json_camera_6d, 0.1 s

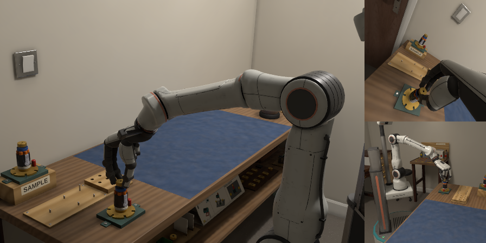R -181 170 1266, -5 94 34, -72 -27 64, 19, tips 21 45 177, 34 85 178, 9 85 177, -14 61 79, -31 60 72. Base. Camera 703, 3 -94 -33
{"arm": {"position": [-0.181, 0.170, 1.266], "rotation": [-0.693, 0.213, -0.689, -0.719, -0.270, 0.640], "gripper": 0.019, "thumb": [0.021, 0.045, 0.177], "index": [0.034, 0.085, 0.178], "middle": [0.009, 0.085, 0.177], "ring": [-0.014, 0.061, 0.079], "little": [-0.031, 0.060, 0.072]}, "base": [0.000, 0.000, 0.000]}

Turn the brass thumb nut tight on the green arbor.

{"arm": {"position": [-0.182, 0.171, 1.266], "rotation": [-0.805, 0.173, -0.567, -0.591, -0.306, 0.746], "gripper": 0.004, "thumb": [0.024, 0.059, 0.173], "index": [0.033, 0.079, 0.176], "middle": [0.009, 0.080, 0.175], "ring": [-0.014, 0.062, 0.079], "little": [-0.030, 0.059, 0.072]}, "base": [0.000, 0.000, 0.000]}
